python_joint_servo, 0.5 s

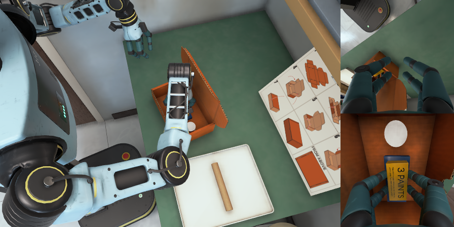R joints 50 6 -76 73 50 -85 -118, 444 20 38, 0 0 -100, -100 -1 0, 34, tips 19 -25 130, 19 26 131, -19 26 131, -19 -24 131. L joints 2 41 -8 126 54 -99 -97, 394 232 156, 14 -24 -96, 65 76 -9, 24, tips 19 20 131, 19 -20 131, -19 -20 131, -19 20 131. Torso joints 764. Base. Camera 266 -381 901, 14 41 -90, 91 -40 -4
right.servo_j([0.877, 0.113, -1.329, 1.273, 0.869, -1.491, -2.055])
right.gripper.move(0.034)
right.move_thumb(0.019, -0.025, 0.130)
right.move_index(0.019, 0.026, 0.131)
right.move_middle(-0.019, 0.026, 0.131)
right.move_ring(-0.019, -0.024, 0.131)
left.servo_j([0.034, 0.720, -0.132, 2.207, 0.935, -1.736, -1.688])
left.gripper.move(0.024)
left.move_thumb(0.019, 0.020, 0.131)
left.move_index(0.019, -0.020, 0.131)
left.move_middle(-0.019, -0.020, 0.131)
left.move_ring(-0.019, 0.020, 0.131)
torso.move(0.764)
base.move(0.000, 0.000, 0.000)

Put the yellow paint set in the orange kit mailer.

right.servo_j([0.878, 0.113, -1.329, 1.272, 0.869, -1.491, -2.055])
right.gripper.move(0.042)
right.move_thumb(0.019, -0.030, 0.131)
right.move_index(0.019, 0.031, 0.131)
right.move_middle(-0.019, 0.031, 0.131)
right.move_ring(-0.019, -0.029, 0.131)
left.gripper.move(0.025)
left.move_thumb(0.019, 0.021, 0.131)
